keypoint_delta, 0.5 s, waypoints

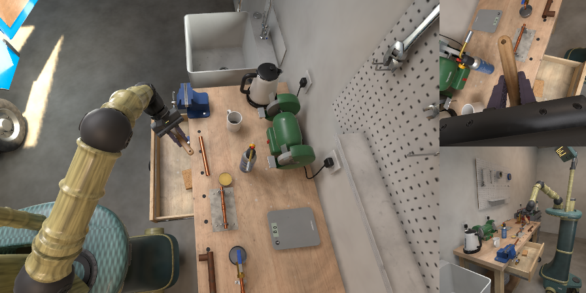R -130 802 385, 50 76 -42, -78 17 -60, 20. Camera 1293, 2 91 41, 100 -2 0

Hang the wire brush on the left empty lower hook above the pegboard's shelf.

R582427460506495509542489528
